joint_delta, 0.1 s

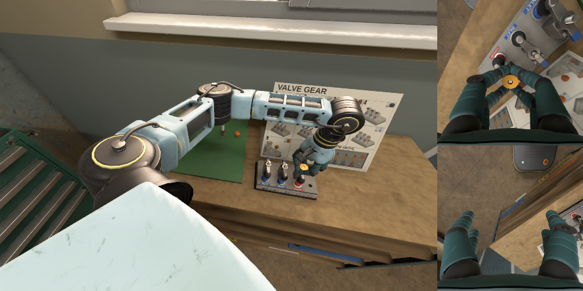R joints -5 135 22 118 -44 80 125, 376 -263 304, 0 0 -100, 0 100 0, 112, tips 19 -66 131, 19 66 131, -19 66 131, -19 -66 131. L joints 77 29 -79 89 -101 95 138, 503 102 108, 0 0 -100, 17 98 0, 0, tips 19 7 131, 19 -7 131, -19 -8 130, -19 8 131. Torso joints 691. Base. Head 51 50. Camera 102 59 566, 40 50 -77, 78 -63 0

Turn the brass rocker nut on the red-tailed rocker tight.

R501499500501500500500500 L514501482500512491105500t500493497i500510496m500509497r500488495 B500500500
